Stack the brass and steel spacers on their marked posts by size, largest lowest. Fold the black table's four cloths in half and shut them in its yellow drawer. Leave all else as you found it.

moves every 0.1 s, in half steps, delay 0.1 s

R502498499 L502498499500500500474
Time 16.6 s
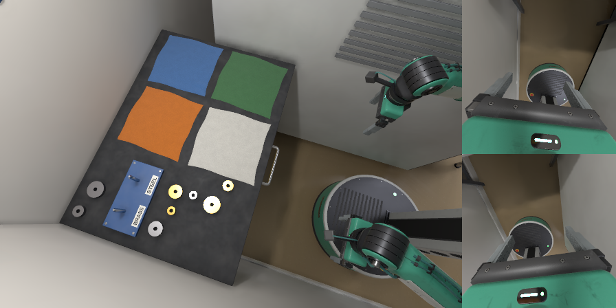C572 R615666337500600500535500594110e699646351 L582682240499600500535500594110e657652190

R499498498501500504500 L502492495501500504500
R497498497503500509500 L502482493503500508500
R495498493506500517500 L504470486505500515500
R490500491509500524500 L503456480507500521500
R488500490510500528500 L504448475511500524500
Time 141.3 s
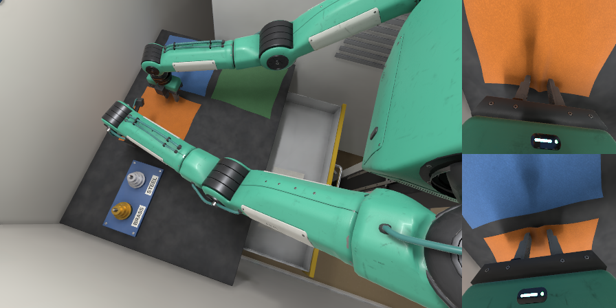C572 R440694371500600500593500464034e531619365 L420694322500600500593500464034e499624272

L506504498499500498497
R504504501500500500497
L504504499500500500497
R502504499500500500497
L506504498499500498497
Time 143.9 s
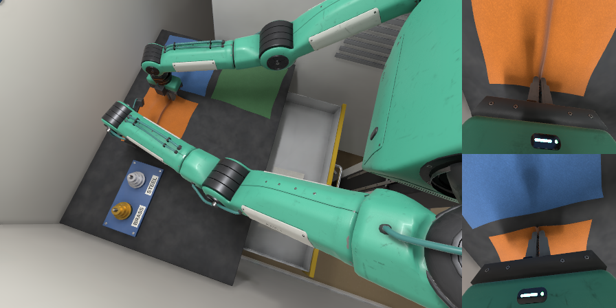C572 R440694371500600500593500464003e531619365 L420694321500600500593500464003e499625272

R504480499 L504480499501500502500
R504464501501500504500 L504464499501500504500
R506450498502500506504 L506452498501500504504
R508446497502500506500 L508446497502500506500
R508444497502500506500 L507444495502500506500
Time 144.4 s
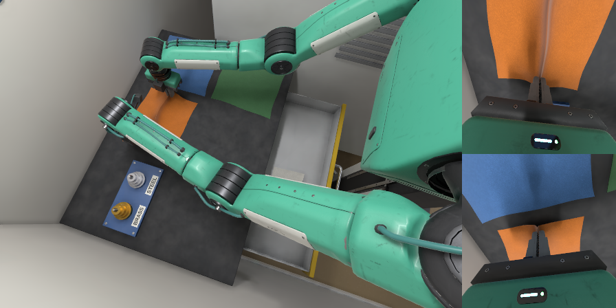C572 R440686371496600501593504464003e535624364 L421686321497600501593503464003e501627270

R509444497503500508500 L507444495503500508500
R511444494503500509500 L511444496504500511500
R514446493505500513500 L515444495505500513500
R518448491505500513500e527522503 L518446491505500513500
R518452491504500511500 L516452492504500511500
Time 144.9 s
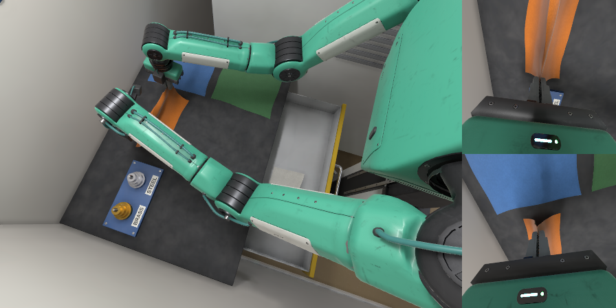C572 R443671370487599505592514464003e542630363 L423671320487599505592514464003e506633265

R514458493504500511500 L514460493503500509500
R511470496503500508500 L511470494503500508500
R509478497502500506500 L509478497502500506500
R506488498
hold
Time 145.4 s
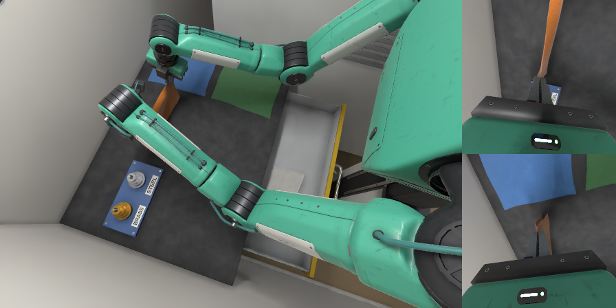C572 R446663368479598507591522465003e547634363 L426662318480598508591522465003e510636261

L502498499
R502498499
hold
hold
hold
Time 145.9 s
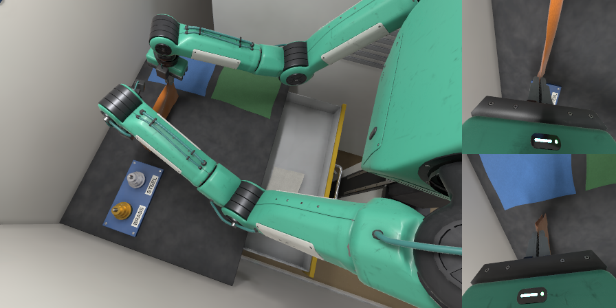C572 R446663368479598508591522465003e547634363 L426662318480598508591521465003e510636261

R504498499
hold
hold
hold
hold
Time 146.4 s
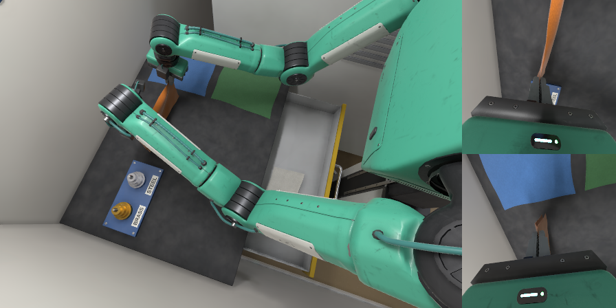C572 R446663368479598508591522465003e547634363 L426662318480598508591521465003e510636261

hold
hold
hold
hold
B497499499
B487497496
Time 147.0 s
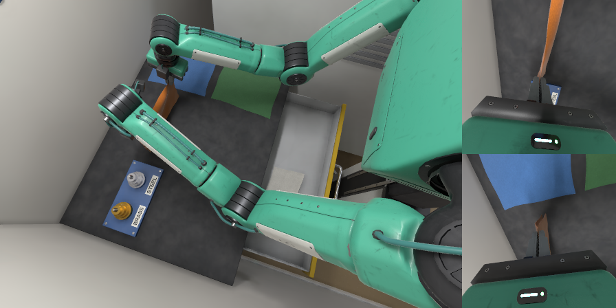C572 R446663368479598507591522465003e547634363 L426662318480598508591521465003e510636261

R504496501 L506496498501500502500 B473494491
B460491487
B450489484
B444487482
L501498502 B443487482
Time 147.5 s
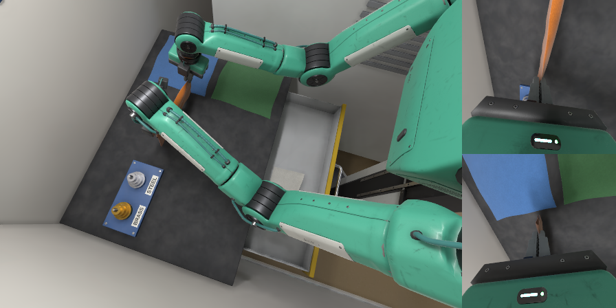C572 R465663371480598508590522462003e567635362 L444662322480598509590522462003e526637261

B445488482
B451489484
B461491487
B473494491
B487497496
